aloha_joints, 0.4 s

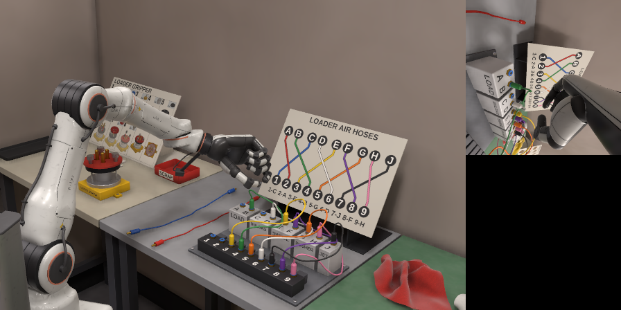R joints 16 20 101 -101 61 21, 602 -400 193, -37 -82 -44, 92 -40 -4, 8, tips 25 45 154, 25 88 157, 9 62 106, -14 57 94, -31 57 82. Torso joints 467. Base. Camera -938 -658 890, 91 21 -36, 23 -97 2
[0.279, 0.357, 1.755, -1.766, 1.065, 0.368, 0.06, 0.025, 0.045, 0.154, 0.025, 0.088, 0.157, 0.009, 0.062, 0.106, -0.014, 0.057, 0.094, -0.031, 0.057, 0.082, 0.467, 0.000, 0.000, 0.000]

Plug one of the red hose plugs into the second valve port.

[0.268, 0.178, 1.770, -1.231, 0.882, -0.087, 0.06, 0.025, 0.045, 0.155, 0.025, 0.087, 0.156, 0.009, 0.062, 0.105, -0.014, 0.057, 0.093, -0.030, 0.056, 0.084, 0.466, 0.000, 0.000, 0.000]
